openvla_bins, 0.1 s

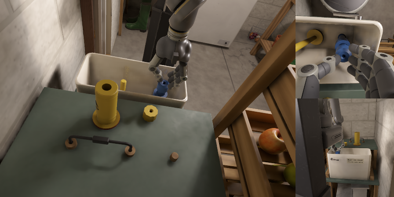R 69 -77 702, -11 63 77, 99 12 5, 17, tips 0 -21 176, 30 17 178, 0 19 178, -30 18 178. Camera 1392, 17 -62 -76

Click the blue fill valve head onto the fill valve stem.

128 128 128 128 128 128 12 128 129 128 128 127 128 128 127 128 128 128 128
